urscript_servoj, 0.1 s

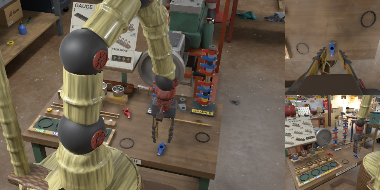R joints 14 8 43 108 0 19 -23, 436 -102 855, 0 0 -100, 16 -99 0, 42. Torso joints 251. Camera -550 -412 1806, 75 31 -59, 39 -92 2
servoj([0.2474, 0.1476, 0.7574, 1.8909, 0.0020, 0.3387, -0.4069])
rq_move(174)
set_torso([0.251])

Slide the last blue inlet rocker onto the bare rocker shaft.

servoj([0.2455, 0.1489, 0.7560, 1.8895, -0.0033, 0.3425, -0.3987])
